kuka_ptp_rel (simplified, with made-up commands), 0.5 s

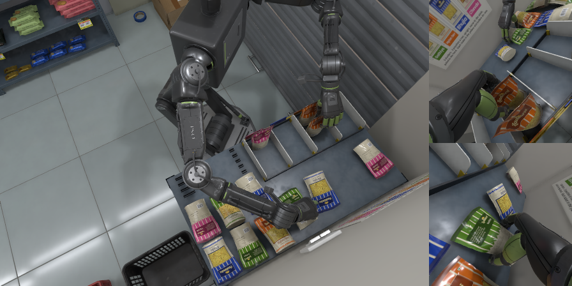R joints 54 59 -59 67 104 -54 -68, 554 -408 21, 15 -9 -98, 55 83 1, 72, tips 15 3 125, 24 90 125, 7 91 125, -10 40 66, -21 39 59. L joints 83 21 -91 93 69 -53 22, 498 -50 108, 1 3 -100, -57 82 1, 39, tips 14 -19 124, 21 -75 124, 4 -71 125, -13 -76 122, -28 -78 109. Torso joints 459. Base. Camera 388 -696 1170, -20 33 -92, 91 42 -4

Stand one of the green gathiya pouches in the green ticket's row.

R: PTP_REL {A1 0.87, A2 0.64, A3 0.14, A4 1.14, A5 -0.44, A6 -0.86, A7 1.28}
R: GRIP(61.3)
R: SET_thumb({thumb_x 0.1, thumb_y 4.6, thumb_z 0.7})
R: SET_index({index_x 0.0, index_y -2.6, index_z 0.1})
R: SET_middle({middle_x 0.0, middle_y -2.4, middle_z 0.0})
R: SET_ring({ring_x 0.1, ring_y 0.0, ring_z -1.8})
R: SET_little({little_x -0.4, little_y 0.0, little_z -2.1})
L: PTP_REL {A1 0.93, A2 0.23, A3 0.76, A4 0.52, A5 0.99, A6 -1.05, A7 -0.12}
L: GRIP(45.8)
L: SET_thumb({thumb_x 1.1, thumb_y -3.3, thumb_z 1.4})
L: SET_index({index_x 0.0, index_y 2.4, index_z 2.0})
L: SET_middle({middle_x 0.1, middle_y -1.6, middle_z 1.1})
